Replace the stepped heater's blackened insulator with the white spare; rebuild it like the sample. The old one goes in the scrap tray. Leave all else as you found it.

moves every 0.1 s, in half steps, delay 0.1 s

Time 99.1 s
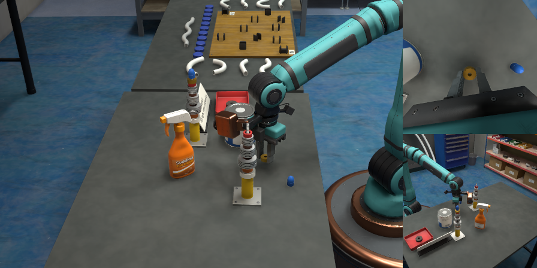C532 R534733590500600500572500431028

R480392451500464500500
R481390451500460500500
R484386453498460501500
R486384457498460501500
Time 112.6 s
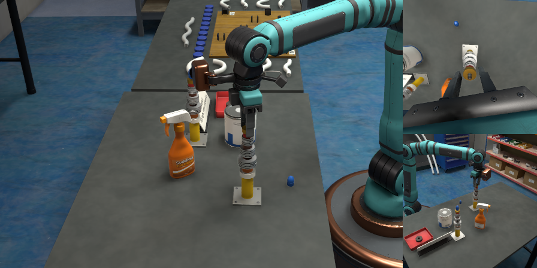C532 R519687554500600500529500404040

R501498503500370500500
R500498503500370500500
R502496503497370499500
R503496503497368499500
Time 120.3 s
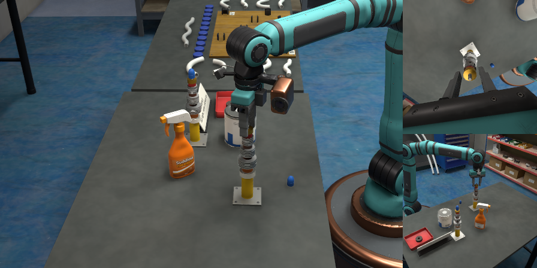C532 R518687554500600500533500595040

R502496502500412500460
R502498502500444500500
R502498502500480500500
R501498502501536498500
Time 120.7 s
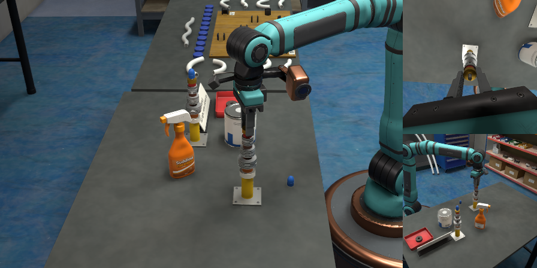C532 R519687554500600500474500597028

R501498503500586500500
R502498502500618500500
R502498502500628500500
R502498502500630500500
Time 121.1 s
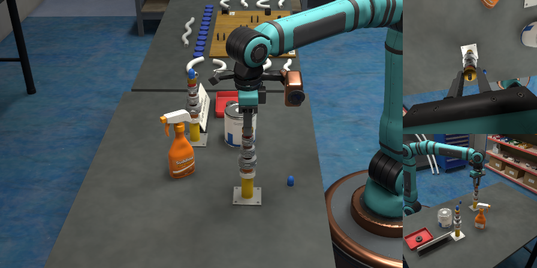C532 R519687554500600500515500599028

R503498501500630500500
R501498502500628500500
R501498501500628500500
R502498501500628500500
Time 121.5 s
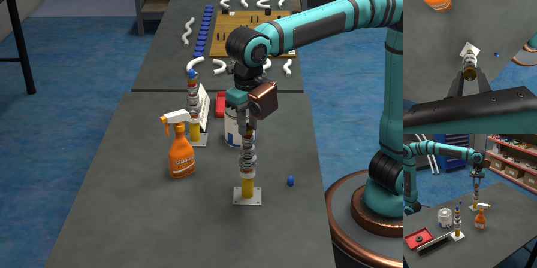C532 R519688554500600500583500556028

R502498501500630500500
R502498502500630500500
R502498502500628500500
R500498502500628500500
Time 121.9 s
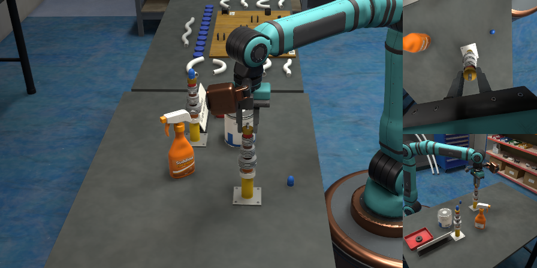C532 R519688554500600500597500477028

R501498502500628500500
R501498502500628500500
R502498501500628500500
R501498503500630500500
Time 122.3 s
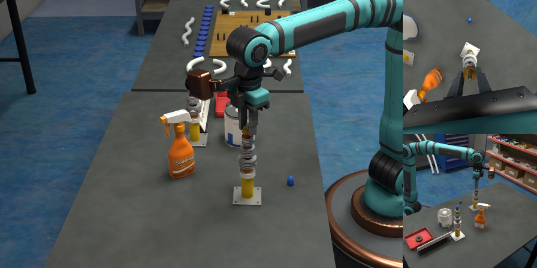C532 R519688554500600500550500413028

R499498502500630500500
R500498502500628500500
R500498502500628500500
R501498502500628500500
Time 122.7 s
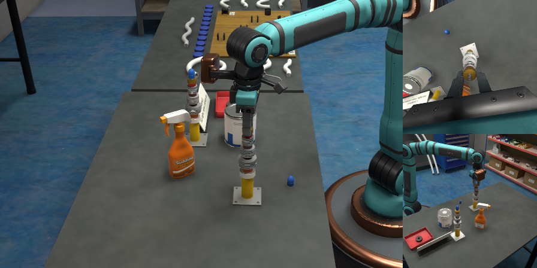C532 R519688554500600500470500404028

R501498502500630500500
R500498503500630500500
R500498503500628500500
R501498503500628500500
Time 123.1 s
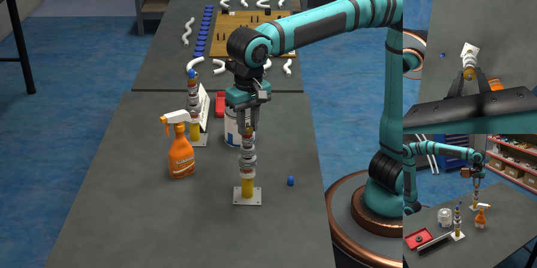C532 R519688554500600500410500457028

R501498502500628500500
R502498504500628500500
R501498504500622500500
R501498504500584500500
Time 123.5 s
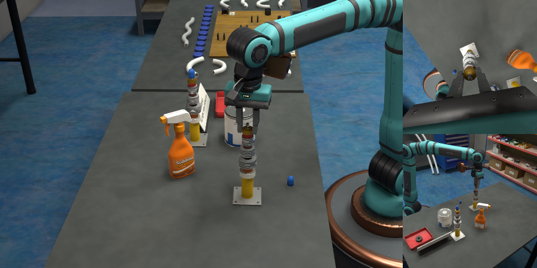C532 R519688554500600500407500536028

R502498503500540500500
hold
hold
hold
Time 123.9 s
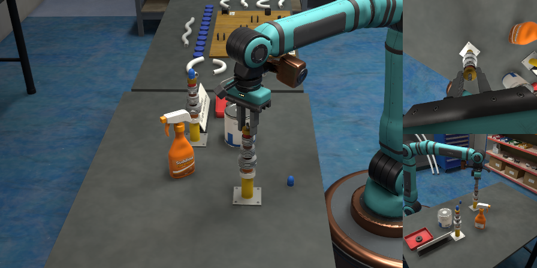C532 R519688554500600500426500568028

R503498503500494500511
R503498503500480500500
R503498503500442500500
R501496502500406500500
R501496502500380500500
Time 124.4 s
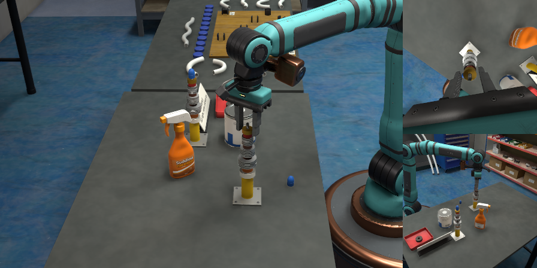C532 R519688554500600500418500557039

R501498502500374500500
R500498502500372500500
R502498502500372500500
R502496502500372502500
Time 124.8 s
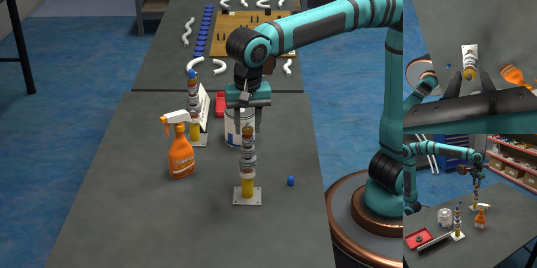C532 R519688554500600500402500483039

R501496503499372502500
R502496504499372502500
R503498503500372500500
R501498502500372500500
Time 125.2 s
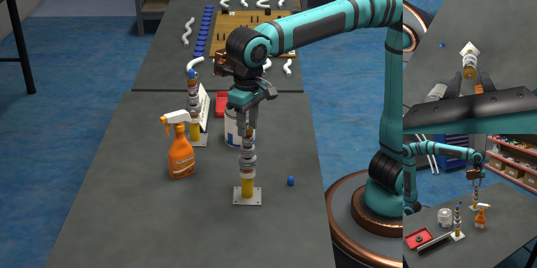C532 R519688554500600500445500416039

R501498502498372501500
R502498502498372502500
R502496502498372502500
R503496503499372502500
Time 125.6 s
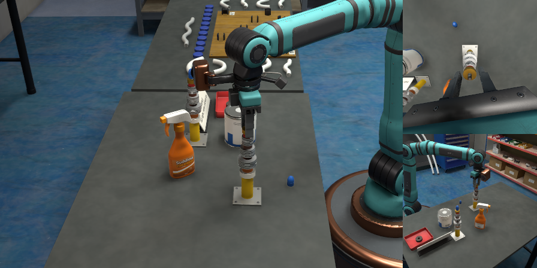C532 R518688554500600500524500403039

R501498503500372500500
R502498501500372500500
R501498502499372498500
R501496502499372498500
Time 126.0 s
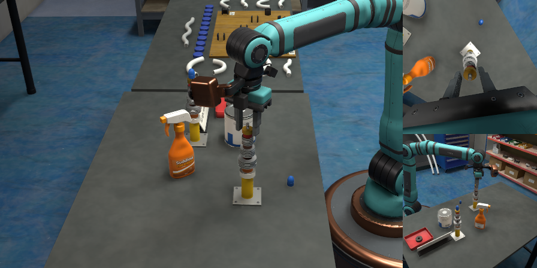C532 R519688554500600501587500451039

R501496504498372499500
R502496502498372500500
R502498502498372500500
R501498503500372500500
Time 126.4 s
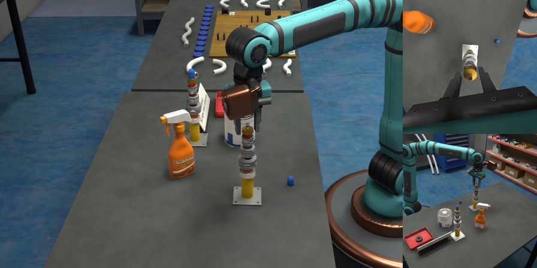C532 R519688554500600500595500531039

R501498503500374500500
R503498503500390500500
R504496502500412500461
R501498502502446499500
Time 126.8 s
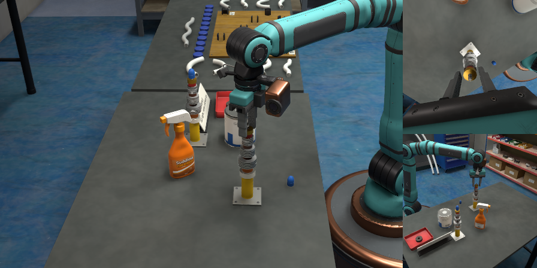C532 R519688554500600500545500589039

R501498502502480499500
R500498502500536498500
R500498502500588500500
R501498502500618500500
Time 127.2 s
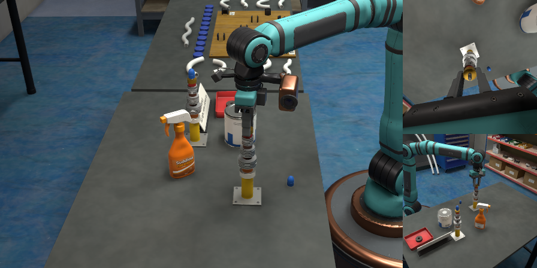C532 R519688554500600500530500596028

R501498502500628500500
R501498502500628500500
R500498503500628500500
R501498503500628500500
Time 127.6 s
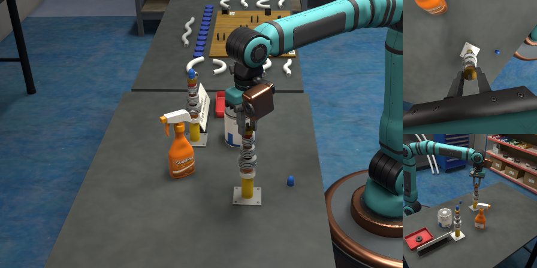C532 R519688554500600500588500547028

R501498502500628500500
R502498502502628500500
R500498502502628500500
R501498502500628500500
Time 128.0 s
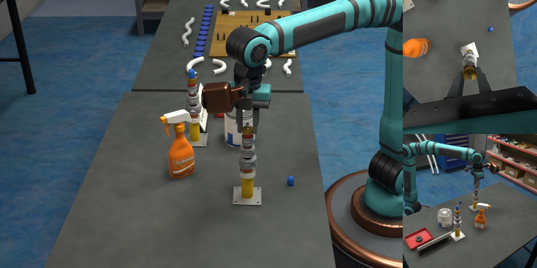C532 R519688554500600500595500468028

R501498502500628500500
R503498503500628500500
R502498504502628501500
R501498503502628501500
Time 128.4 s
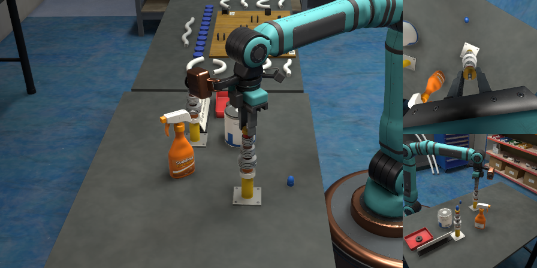C532 R519688554500600499542499409028

R501498502502630500500
R502498502500630500500
R502498502500622500500
R503498501499584498500
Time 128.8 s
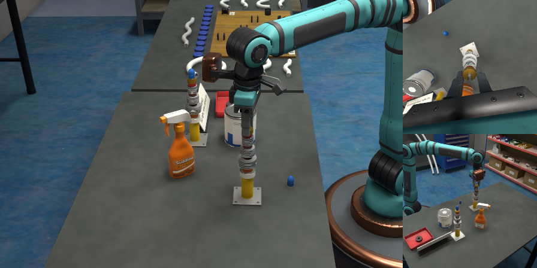C532 R519688554500600500463500407028

R501498502
hold
hold
hold
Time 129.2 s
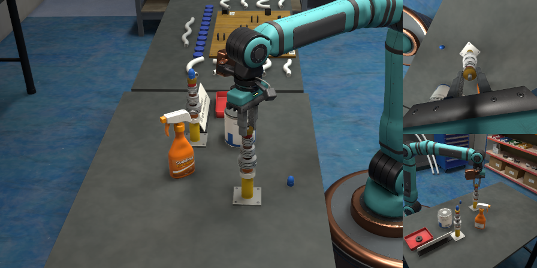C532 R519688554500600500433500426028

R501498502501534502500
R501498502501568502500
R501498501500590500500
R502498501500590500500
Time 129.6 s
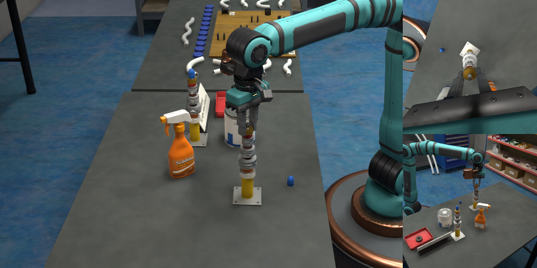C532 R519688554500600500420500440028

R501498503500564500500
R501498503500532500500
hold
hold
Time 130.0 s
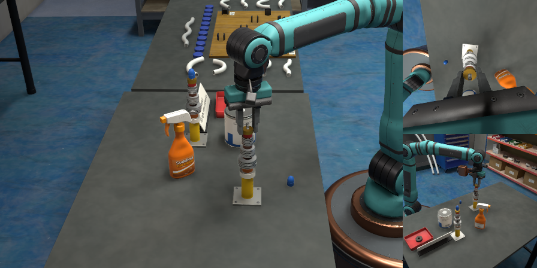C532 R519688554500600501403500477028

hold
R502496500500534500500
R502496500500568500500
R502498502500590500500
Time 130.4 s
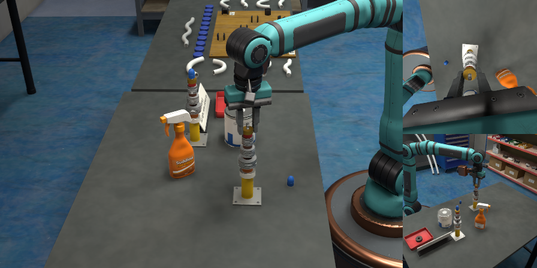C532 R519688554500600500402500482028

R500498502498590500500
R500498502498564500500
hold
hold
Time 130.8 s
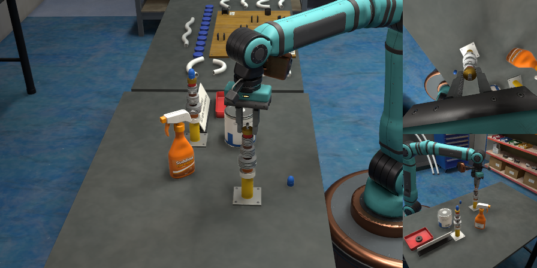C532 R519688554500600500406500533028

hold
hold
R501498504500542500500
R501498504500576500500
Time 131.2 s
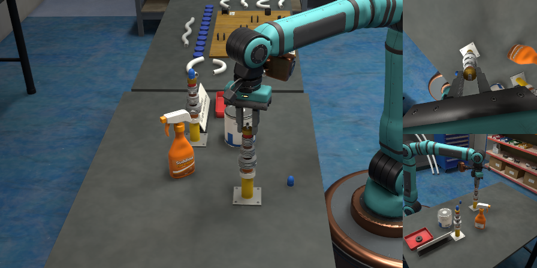C532 R519688554500600500407500537028

R502498504500570500500
R501498502500538500500
hold
hold
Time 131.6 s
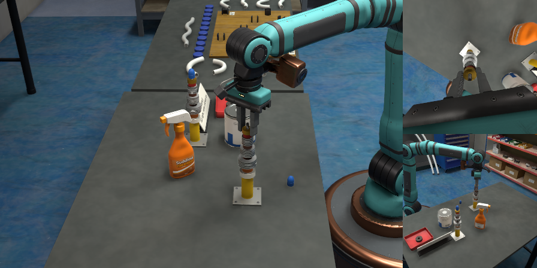C532 R519688554500600500426500567028

hold
R501496501500494500512
R500496503500482500500
R501496501499450501500
R503498503499418501500
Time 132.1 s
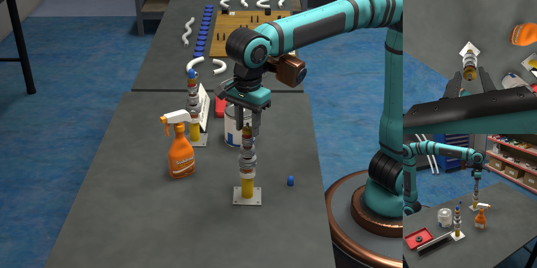C532 R519688554500600500424500564040

R502498503500396500500
R502498504500390500500
R501498502500388500500
R502496502500388502500
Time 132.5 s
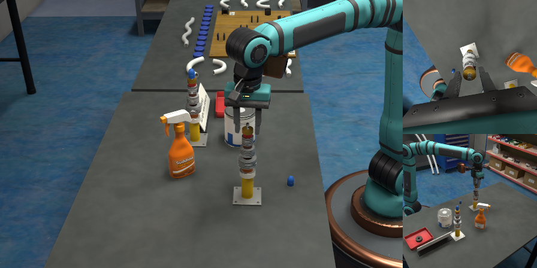C532 R518688554500600500401500512040

R502496502500390502500
R501496502499390502500
R502498501500390500500
R502498501500392500500
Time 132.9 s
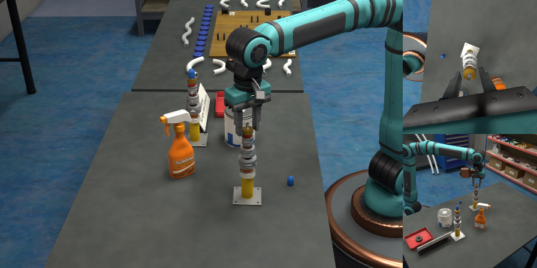C532 R519688554500600500417500444040

R501498501500402500500
R502496503498418501460
R504496503499446503500
R503496503499478503500
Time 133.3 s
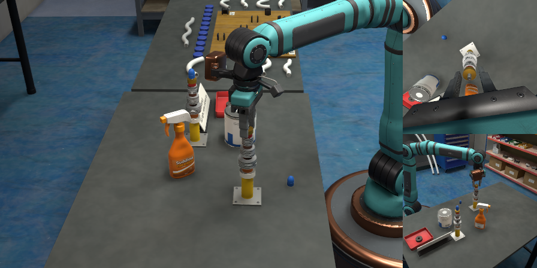C532 R518688554501600500466500406030

R502496501500524500500
R500498502500562500500
R501498502500586500500
R501498502500594500500
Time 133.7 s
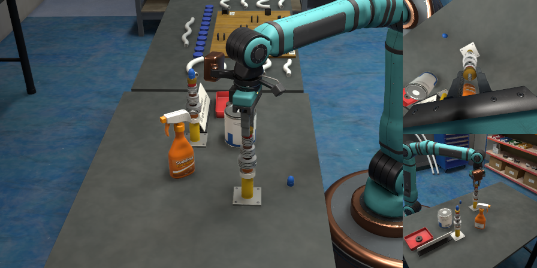C532 R519688554500600500461500408028

R503498501500598500500
R501498502500590500500
R502496501500562500500
hold
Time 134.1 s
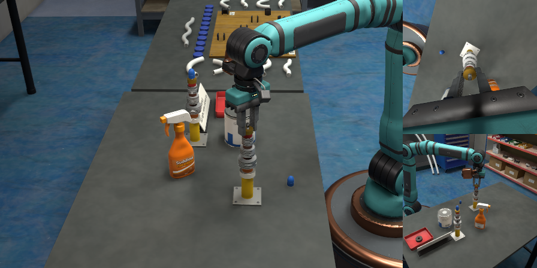C532 R519688554500600500417500445028

hold
hold
hold
R502498501500536500500
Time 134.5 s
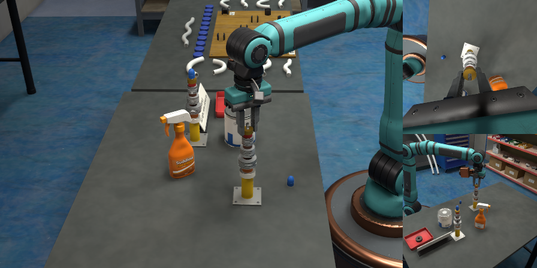C532 R519688554500600500410500456028

R501498503500568500500
R501498503500592500500
R501498502500588500500
R502498502500562500500
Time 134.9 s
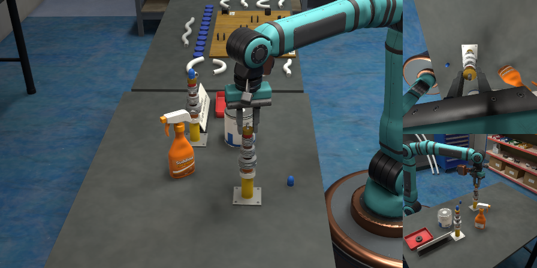C532 R519688554500600500400500495029

hold
hold
hold
hold
R500498502498534500500
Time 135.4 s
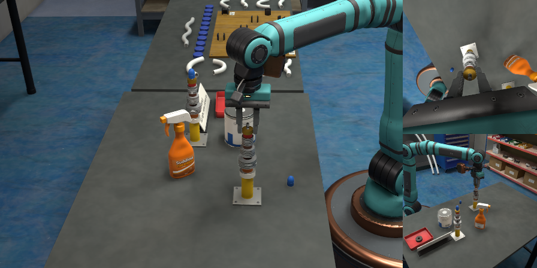C532 R519688554500600501401500514028

R500498502498568500500
R500496502500590500500
R501496502500588500500
R501496502500562500500
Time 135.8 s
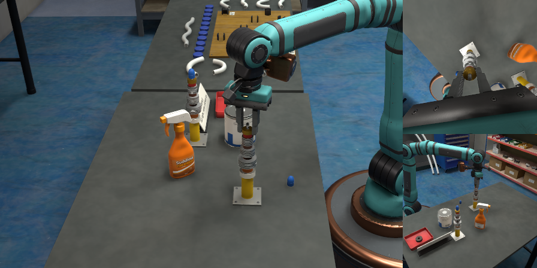C532 R519688554500600500411500545029

R501498502498534501500
hold
hold
hold
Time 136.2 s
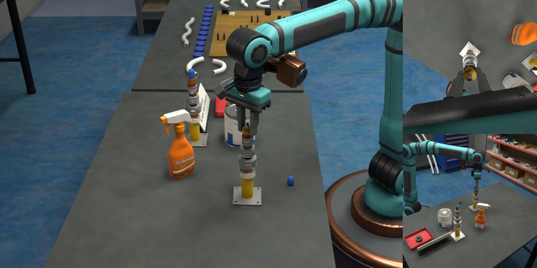C532 R519688554500600500426500567028

R503498503500494500512
R503498503500482500500
R503496503500450500500
R501496502500418500500
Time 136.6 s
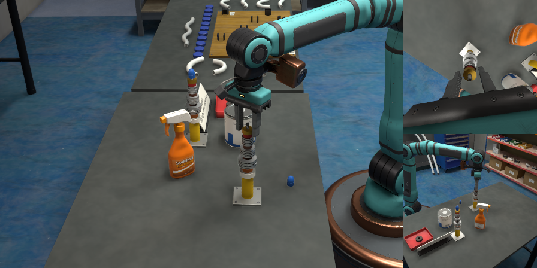C532 R519688554500600500423500564040

R501496502500396500500
R501498502500390500500
R501498504500390500500
R502498502500390502500
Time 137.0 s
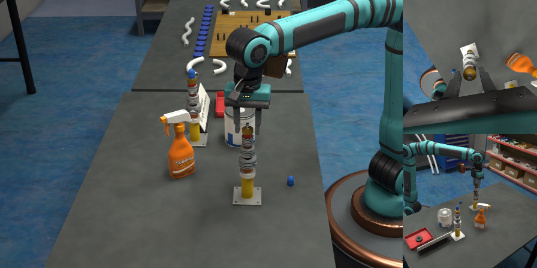C532 R519688554500600500401500511040

R502496502500390502500
R501496502499388502500
R501496503500388500500
R502498501500392500500
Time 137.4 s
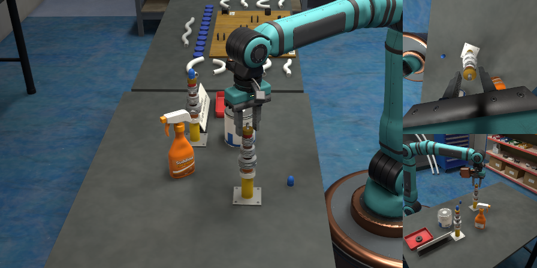C532 R519688554500600500417500444040

R501498501500402500500
R502498503499418503460
R502496504499446503500
R503496501499478503500
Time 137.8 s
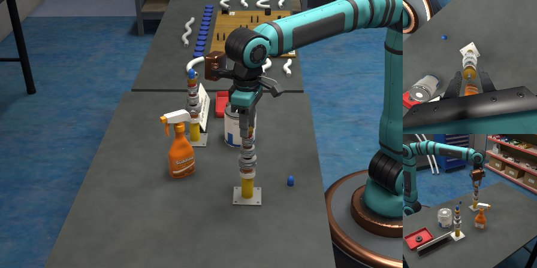C532 R518688554501600500467501406029

R502496501500524500500
R502496501500562500500
R502496501500586500500
R501496502500594500500
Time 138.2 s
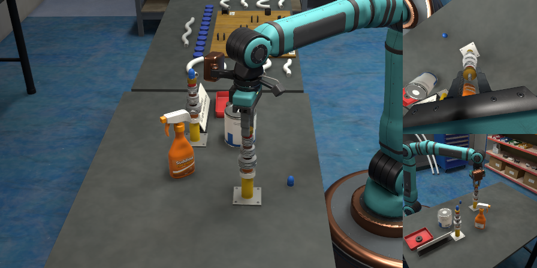C532 R519688554500600500461500408028

R501498502500598500500
R501498502500592500500
R502498501500562500500
hold
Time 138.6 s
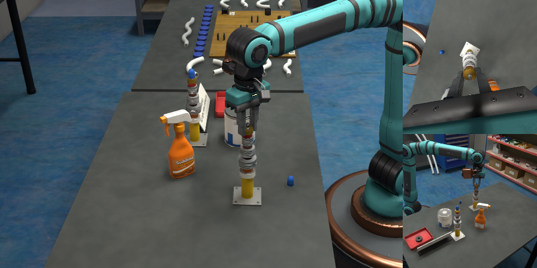C532 R519688554500600500417500445028

hold
hold
R501498503500536500500
R501498503500570500500
